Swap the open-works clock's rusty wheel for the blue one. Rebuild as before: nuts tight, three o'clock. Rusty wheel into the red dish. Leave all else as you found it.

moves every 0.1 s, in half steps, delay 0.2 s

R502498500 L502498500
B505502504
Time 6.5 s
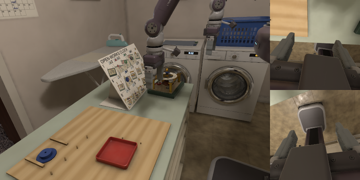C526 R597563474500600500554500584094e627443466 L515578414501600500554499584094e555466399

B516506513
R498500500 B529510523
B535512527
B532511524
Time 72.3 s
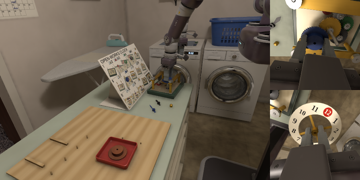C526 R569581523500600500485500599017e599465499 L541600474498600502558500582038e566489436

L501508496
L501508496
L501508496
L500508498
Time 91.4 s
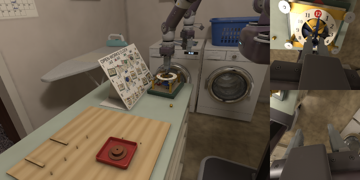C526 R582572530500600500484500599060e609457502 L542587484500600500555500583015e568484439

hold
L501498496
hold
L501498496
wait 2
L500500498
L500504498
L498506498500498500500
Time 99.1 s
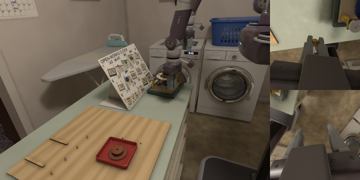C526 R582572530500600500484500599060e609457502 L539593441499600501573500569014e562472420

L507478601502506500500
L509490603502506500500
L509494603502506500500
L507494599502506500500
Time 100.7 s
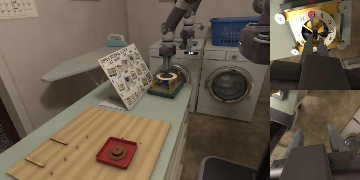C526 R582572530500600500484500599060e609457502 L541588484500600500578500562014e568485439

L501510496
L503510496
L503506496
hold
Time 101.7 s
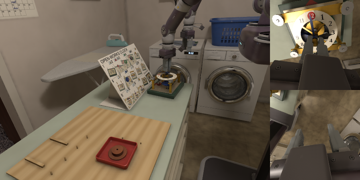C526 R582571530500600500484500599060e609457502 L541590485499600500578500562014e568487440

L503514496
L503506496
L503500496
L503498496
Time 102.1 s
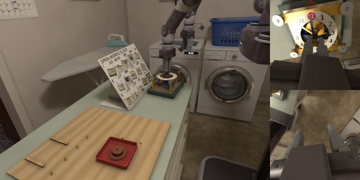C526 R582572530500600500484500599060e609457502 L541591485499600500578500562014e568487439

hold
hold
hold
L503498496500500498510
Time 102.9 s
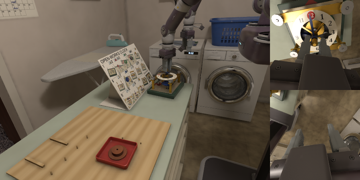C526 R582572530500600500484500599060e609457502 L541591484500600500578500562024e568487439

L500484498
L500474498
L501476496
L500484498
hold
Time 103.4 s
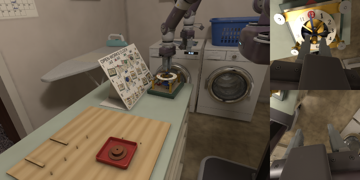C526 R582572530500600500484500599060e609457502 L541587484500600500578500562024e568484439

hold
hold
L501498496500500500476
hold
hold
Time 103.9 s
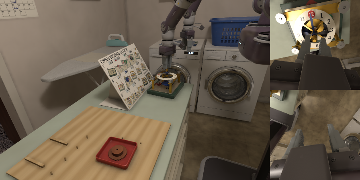C526 R582572530500600500484500599060e609457502 L541586485500600500578500562024e568484439

hold
L502500498
L502506498
L500510498
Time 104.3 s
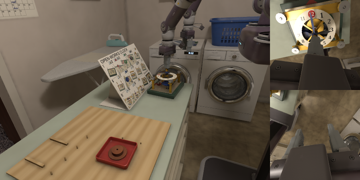C526 R582572530500600500484500599060e609457502 L541586485500600500578500562000e568484439

L501512496
L501516496
L501522496
L501524496
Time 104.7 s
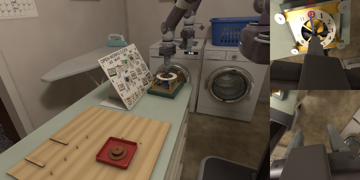C526 R582571530500600500484500599060e609457502 L541587485500600500578500562000e568485439

hold
hold
L501500496
L502478492500500500519
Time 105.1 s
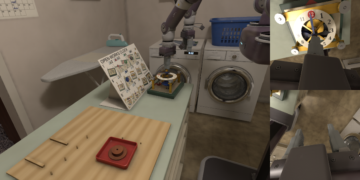C526 R582571530500600500484500599060e609457502 L541587485500600500578500562000e568485439

L505458473
L512450447500500500540
L516456428500500500525
L515464423500500500520
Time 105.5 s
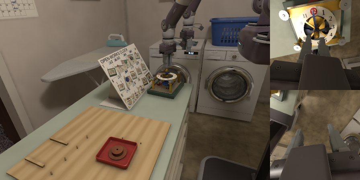C526 R582572530500600500484500599060e609457502 L542581479500600500578500562040e569476435

L513472431
L510478447
L506488469
L503494486
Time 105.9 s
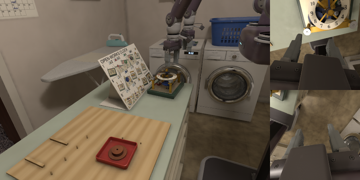C526 R582572530500600500484500599060e609457502 L545575466500600501578500562060e571465427

hold
hold
hold
hold
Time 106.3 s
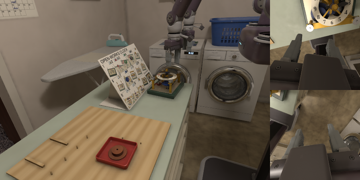C526 R582572530500600500484500599060e609457502 L545574464500600500578500562060e571465426

hold
hold
hold
hold
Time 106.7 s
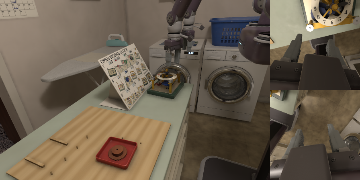C526 R582572530500600500484500599060e609457502 L545574464500600500578500562060e571465426

hold
hold
hold
hold
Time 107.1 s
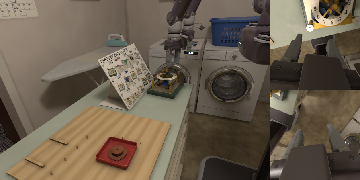C526 R582572530500600500484500599060e609457502 L545574464500600500578500562060e571465426

done
